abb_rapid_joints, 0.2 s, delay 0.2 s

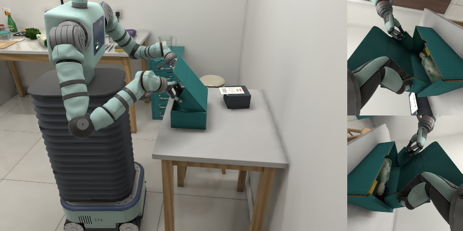R joints 12 36 -22 128 41 -60 -13, 462 -151 878, 65 -8 -76, 39 89 24, 0, tips 12 24 103, 17 33 102, 5 37 104. L joints 29 33 -36 118 44 -57 -15, 485 48 879, 65 -7 -76, -18 95 -24, 0, tips 12 -23 104, 17 -32 101, 3 -37 105. Torso joints 240. Base. Camera 445 -1207 1420, -2 86 -51, 100 1 -1
T_ROB_R: MoveAbsJ [12.4,36.3,-21.7,128.1,40.9,-59.7,-12.7], vmax, fine, tool0;
T_ROB_R: g_MoveTo 0.0;
T_ROB_R: Set_thumb [12.1,23.8,103.4];
T_ROB_R: Set_index [16.8,32.7,101.6];
T_ROB_R: Set_middle [5.2,36.7,104.1];
T_ROB_L: MoveAbsJ [29.0,33.0,-35.8,117.9,44.2,-56.6,-14.5], vmax, fine, tool0;
T_ROB_L: g_MoveTo 0.0;
T_ROB_L: Set_thumb [11.9,-23.2,103.6];
T_ROB_L: Set_index [16.7,-32.1,101.5];
T_ROB_L: Set_middle [2.7,-36.8,104.7];
Set_torso [240.2];
Set_base [0.0,0.0,0.0];

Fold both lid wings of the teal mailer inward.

T_ROB_R: MoveAbsJ [12.0,36.1,-21.8,127.7,40.0,-58.5,-13.5], vmax, fine, tool0;
T_ROB_R: Set_thumb [15.8,47.6,94.4];
T_ROB_R: Set_index [14.8,20.7,93.8];
T_ROB_R: Set_middle [4.2,29.4,100.0];
T_ROB_L: MoveAbsJ [28.6,33.1,-35.9,117.6,43.7,-55.7,-15.1], vmax, fine, tool0;
T_ROB_L: Set_thumb [16.2,-47.3,94.5];
T_ROB_L: Set_index [14.7,-21.6,95.1];
T_ROB_L: Set_middle [4.8,-28.4,99.3];
